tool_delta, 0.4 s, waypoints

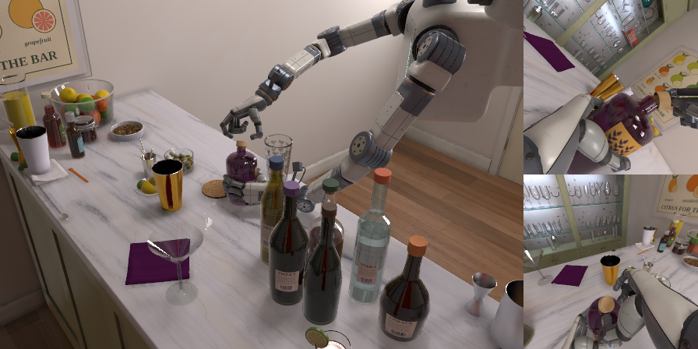R -55 677 1262, -5 79 -62, -100 -3 4, 30, tips 16 16 108, 16 78 108, 6 44 74, -10 41 66, -22 40 59. L -66 790 1254, -57 0 82, 82 0 57, 81, tips 17 9 123, 21 -87 125, 5 -87 126, -13 -88 122, -28 -94 107. Camera 870, 0 53 85, 100 0 0

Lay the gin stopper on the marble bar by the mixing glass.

R498501519500500500497t500502500i500496499m500500499r500500499l500500500 L500500500500500499485t497479502i500518499m500510498r501504500l501506503
